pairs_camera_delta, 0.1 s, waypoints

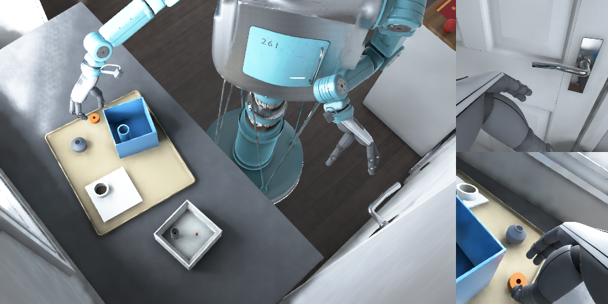R -434 -133 1546, 9 55 83, -76 57 -30, 47, tips 15 16 124, 21 78 125, 4 78 125. L 334 38 1319, -17 91 38, -98 -19 1, 96, tips 15 12 123, 21 -106 124, 4 -106 125. Base. Camera 1460, 7 -40 -92

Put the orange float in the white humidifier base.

R: position x=-6 y=+16 z=+33 rotation rx=+0.0 ry=+0.0 rz=+0.0 grip=-10 thumb thumb_x=+0 thumb_y=+5 thumb_z=+0 index index_x=+0 index_y=-5 index_z=+0 middle middle_x=+0 middle_y=-5 middle_z=+0 | base forward=+0 left=+0 turn_left=+0.0
